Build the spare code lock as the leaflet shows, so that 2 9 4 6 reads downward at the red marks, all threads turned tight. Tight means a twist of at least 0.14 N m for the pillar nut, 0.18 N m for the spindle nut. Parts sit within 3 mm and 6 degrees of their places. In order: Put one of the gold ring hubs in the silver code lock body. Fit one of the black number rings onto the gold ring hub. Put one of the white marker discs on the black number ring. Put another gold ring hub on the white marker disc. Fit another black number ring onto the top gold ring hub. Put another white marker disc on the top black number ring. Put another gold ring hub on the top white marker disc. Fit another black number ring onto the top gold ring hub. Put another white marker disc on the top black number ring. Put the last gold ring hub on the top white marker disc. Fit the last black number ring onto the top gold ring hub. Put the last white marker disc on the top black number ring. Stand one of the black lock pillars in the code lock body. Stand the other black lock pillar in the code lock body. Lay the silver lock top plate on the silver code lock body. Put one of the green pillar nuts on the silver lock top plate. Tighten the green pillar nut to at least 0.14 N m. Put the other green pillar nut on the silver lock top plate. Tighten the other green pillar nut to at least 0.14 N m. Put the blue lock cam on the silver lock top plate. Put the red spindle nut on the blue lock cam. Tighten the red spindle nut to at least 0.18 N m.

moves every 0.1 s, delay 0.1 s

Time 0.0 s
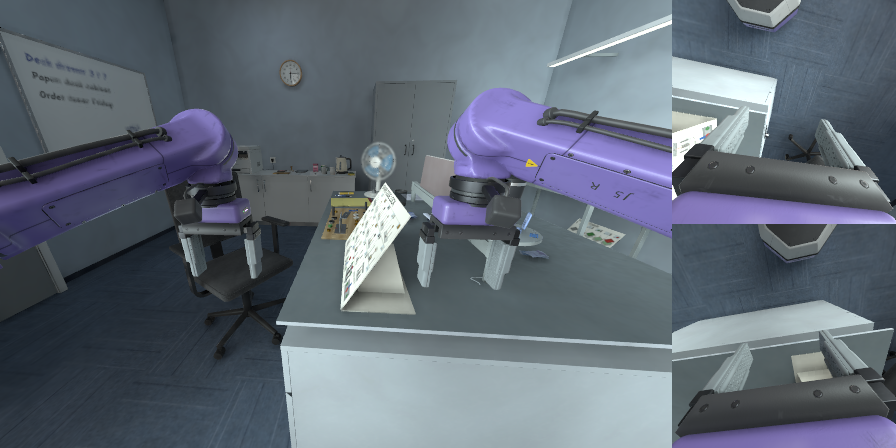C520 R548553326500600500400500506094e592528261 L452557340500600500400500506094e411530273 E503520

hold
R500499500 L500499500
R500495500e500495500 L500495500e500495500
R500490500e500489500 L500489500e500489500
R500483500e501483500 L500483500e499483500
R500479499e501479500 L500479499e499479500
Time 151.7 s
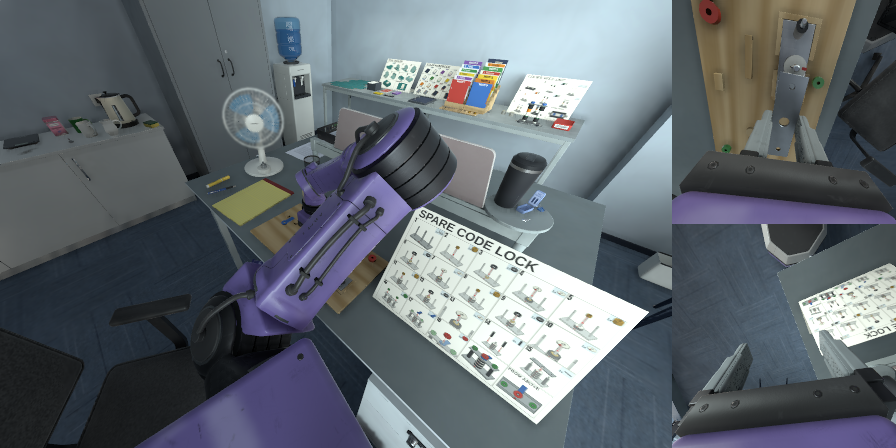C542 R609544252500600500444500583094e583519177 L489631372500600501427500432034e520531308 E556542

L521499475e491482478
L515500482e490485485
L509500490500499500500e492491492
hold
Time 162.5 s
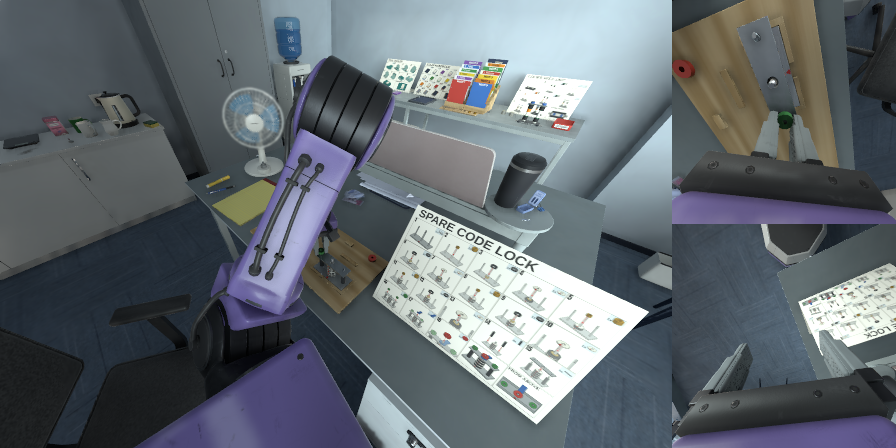C542 R609544252500600500444500583094e583519177 L489637371500600500402500481019e503521315 E556542

L503500499500565500500
L503500499500565500500
L503500498500565500500
L502500497499565500500
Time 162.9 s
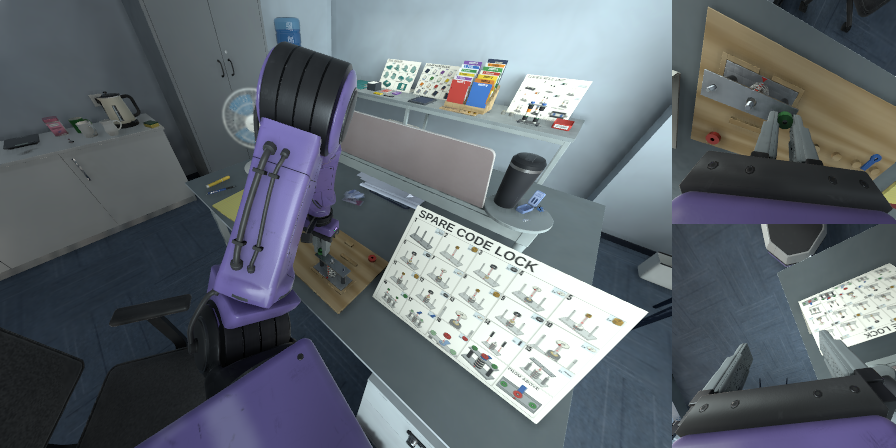C542 R609545252500600500444500583094e583519177 L490638371500600500420500559019e494517317 E556542

L502500497499565500500e472496505
L501500497500565500500
L500500497500565500500
L500500497500565500500
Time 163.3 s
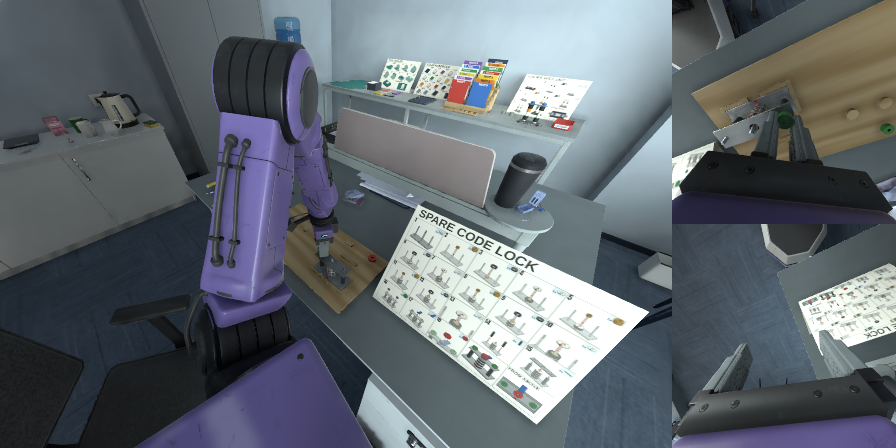C542 R609544252500600500444500583094e583519177 L491637369500600500500500600019e480515320 E556542

L499500497500565500500
L499500497500565500500e475501504
L498500498500565500500e486500502
L498500498499565500500e497499500
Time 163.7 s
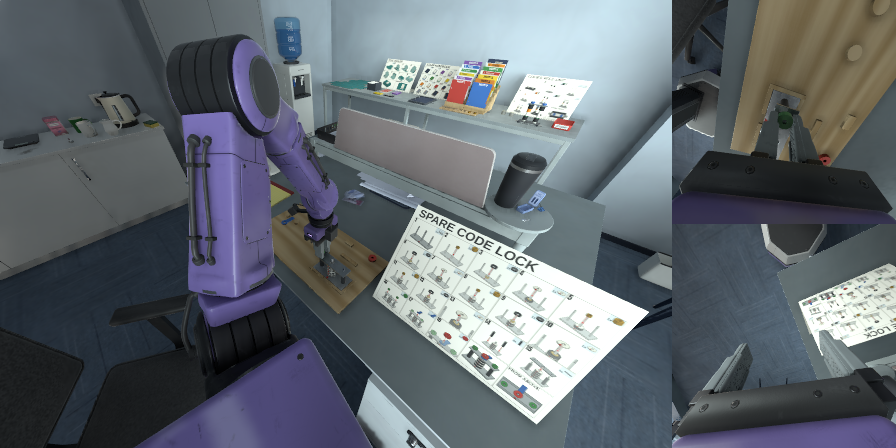C542 R609544252500600500444500583094e583519177 L491637368500600501567500574019e472516321 E556542

L497500499499565500500e493500501
L497500499500565500500
L497500500500565500500e477504504
L497500500500561500500e485503502
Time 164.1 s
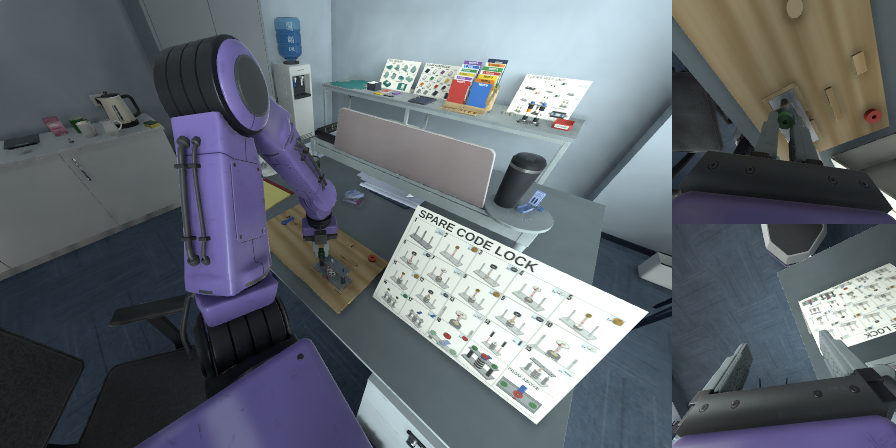C542 R609545252500600500444500583094e583519177 L489638368500600500600500501019e468516322 E556542

L498500500500542500500
Le500500500
hold
hold
